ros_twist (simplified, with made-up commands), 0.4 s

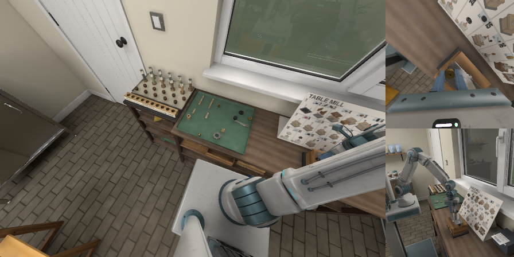R 405 -369 132, 0 1 -100, 74 -67 0, 24. Base. Camera -14 173 754, 47 18 -87, 35 -94 0

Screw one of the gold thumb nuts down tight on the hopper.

twist: {linear: {x: 0.000, y: -0.002, z: 0.000}, angular: {x: 0.00, y: 0.02, z: -1.96}}
gripper: {position: 0.000}
cmd_vel: {linear: {x: 0.000, y: 0.000}, angular: {z: 0.000}}
